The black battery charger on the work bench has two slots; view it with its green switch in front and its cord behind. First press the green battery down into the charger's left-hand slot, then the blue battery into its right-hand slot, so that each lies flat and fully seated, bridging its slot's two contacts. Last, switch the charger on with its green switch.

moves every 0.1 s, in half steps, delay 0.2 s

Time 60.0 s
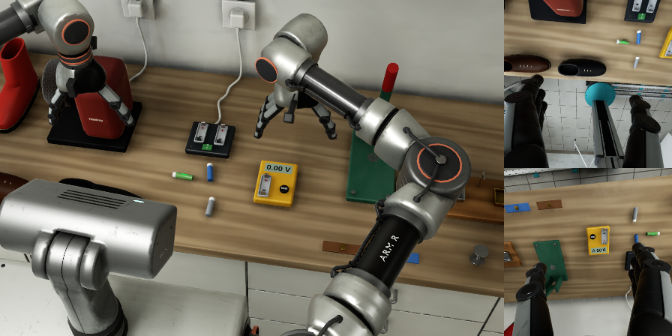C551 R523760486500600500401500517126t500425645i523574647m500574647r477574647e572712416 L421748484500600500599500484126t500576645i523426647m500426647r477426647e350703444

hold
B500500495
B500500482
B500500465
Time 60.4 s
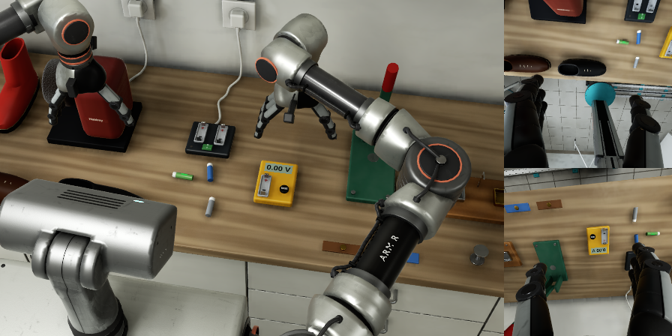C551 R524760486500600500401500517126t500425645i523574647m500574647r477574647e573712416 L422748484500600500599500483126t500576645i523426647m500426647r477426647e350703445

B500500450
B500500440
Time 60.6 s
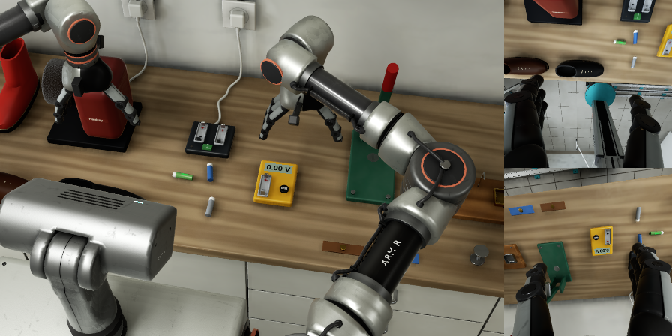C551 R530760482500600500402500522126t500425645i523574647m500574647r477574647e577712410 L429748486501600500598499478126t500576645i523426647m500426647r477426647e356703449

B500500435
B500500435
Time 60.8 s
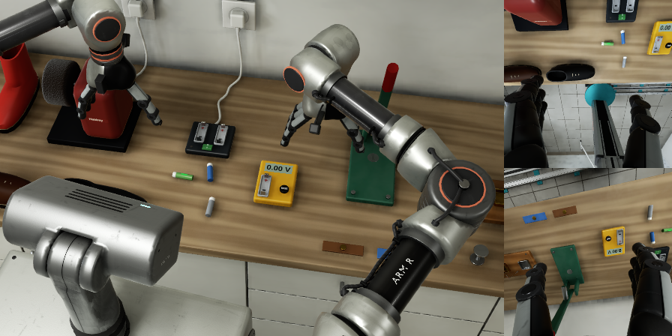C551 R544760474500600500405500531126t500425645i523574647m500574647r477574647e583712398 L443748487500600500595500470126t500576645i523426647m500426647r477426647e366703458

B500500441
B500500451
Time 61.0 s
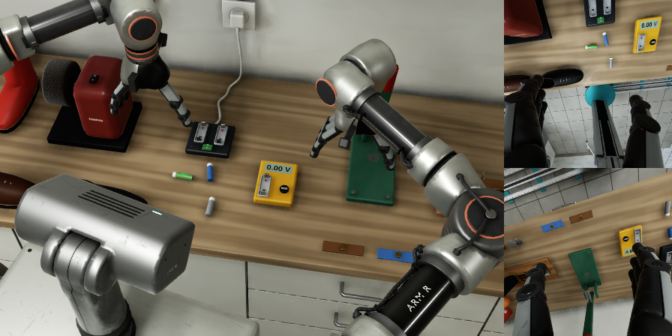C551 R558760464500600500408500540126t500425645i523574647m500574647r477574647e589713385 L459748487500600500592500460126t500576645i523426647m500426647r477426647e379703466

B500500466
B500500483
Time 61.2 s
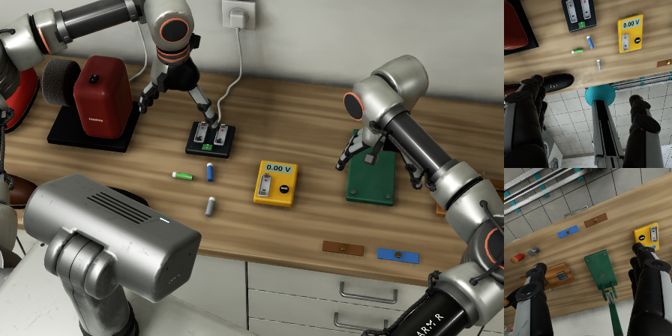C551 R568760455500600500412500547126t500425645i523574647m500574647r477574647e592713374 L471748486500600500588500453126t500576645i523426647m500426647r477426647e390703471

hold
hold
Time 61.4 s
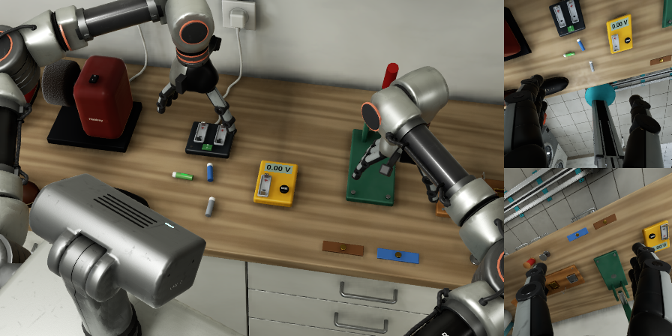C551 R572760452500600500413500550126t500425645i523574647m500574647r477574647e593713369 L476748485500600500587500450126t500576645i523426647m500426647r477426647e394703473

hold
hold
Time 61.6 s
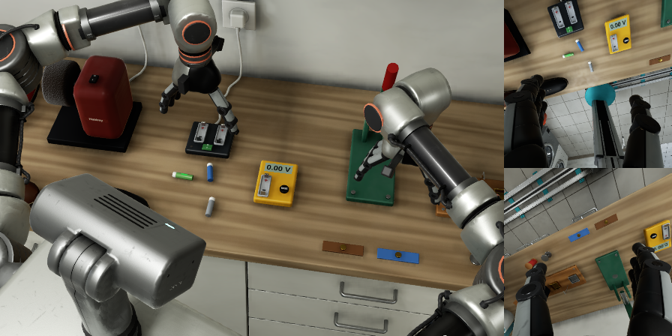C551 R571760452500600500413500550126t500425645i523574647m500574647r477574647e593713369 L475748485500600500587500451126t500576645i523426647m500426647r477426647e394703473

hold
L491510513500494500500t500496500i500504500m500504500r500504500
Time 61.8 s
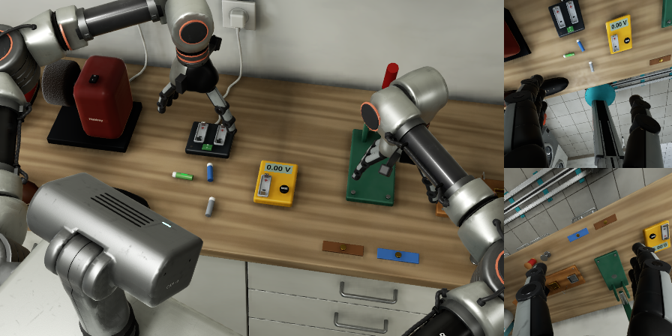C551 R571760452500600500413500550126t500425645i523574647m500574647r477574647e593712370 L474748485500600500587500451126t500576645i523426647m500426647r477426647e394703473

L476526527500482500500t500490500i500510500m500510500r500510500
L463548542500456500500t500488500i500512500m500512500r500512500
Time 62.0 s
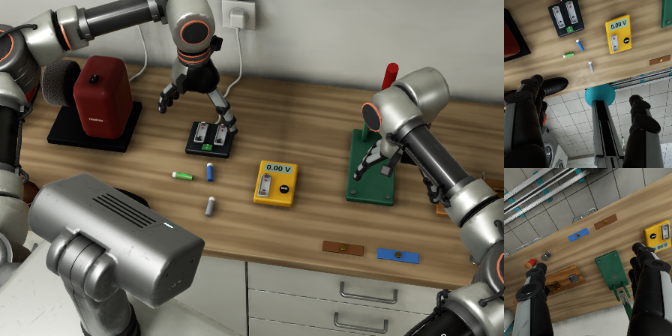C551 R571760452500600500413500550126t500425645i523574647m500574647r477574647e593712370 L474749486500600500588500452126t500575645i523427647m500427647r477427647e393703473

L457566550500432500500t500490500i500511500m500511500r500511500
L463576545500416500500t500492500i500511500m500511500r500511500
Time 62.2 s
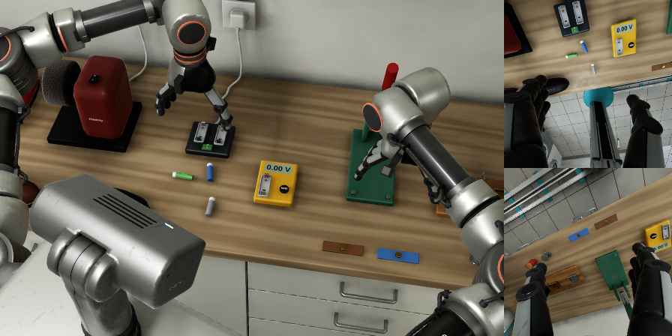C551 R571760452500600500413500550126t500425645i523574647m500574647r477574647e593712370 L470753491500600500594500466114t500567645i523436647m500436647r477436647e390706473

L470578535500408500500t500494500i500511500m500511500r500511500
L478580528500404500500t500494500i500511500m500511500r500511500
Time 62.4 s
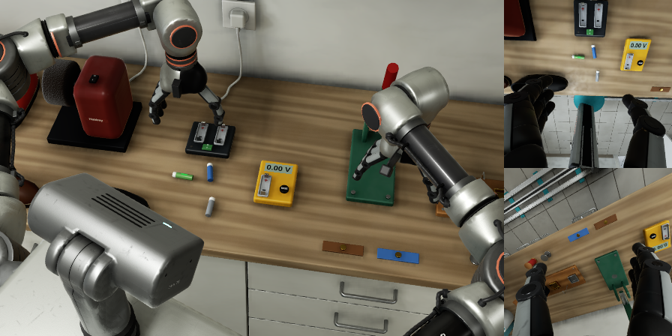C551 R571760452500600500413500550126t500425645i523574647m500574647r477574647e593712370 L466762496500600500600500497103t500562646i523442647m500442647r477442647e387709473

L483580520500404500500t500493500i500511500m500511500r500511500e487524501
L486584517502404501500t500492500i500511500m500511500r500511500
